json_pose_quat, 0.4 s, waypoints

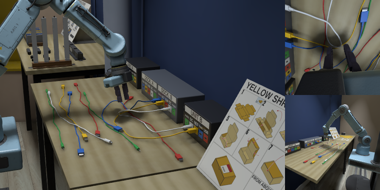R 584 3 88, 13 -23 -96, -87 -49 -1, 27. Base. Camera 126 -1444 608, 32 89 -32, 94 -34 0
{"arm": {"position": [0.584, 0.003, 0.088], "rotation": [0.064, 0.857, -0.499, 0.116], "gripper": 0.027}, "base": [0.000, 0.000, 0.000]}

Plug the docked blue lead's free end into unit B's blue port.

{"arm": {"position": [0.552, -0.012, 0.081], "rotation": [0.078, 0.797, -0.589, 0.106]}}
